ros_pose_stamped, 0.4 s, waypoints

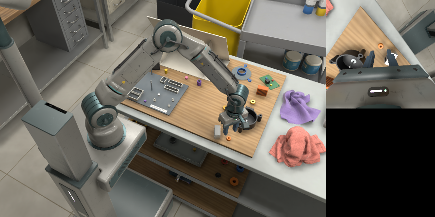R 342 -447 77, -1 0 -100, -79 62 0, 36. Base. Camera -474 -606 1180, 55 33 -77, 48 -88 -3
pose: {position: {x: 0.3423, y: -0.4467, z: 0.0767}, orientation: {x: 0.438, y: -0.899, z: -0.001, w: 0.003}}
gripper: {position: 0.0360}
base: {forward: 0.0000, left: 0.0000, turn_left: 0.000}

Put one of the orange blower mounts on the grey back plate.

pose: {position: {x: 0.3388, y: -0.4492, z: 0.0262}, orientation: {x: 0.443, y: -0.897, z: 0.000, w: -0.001}}
base: {forward: 0.0002, left: 0.0000, turn_left: 0.000}
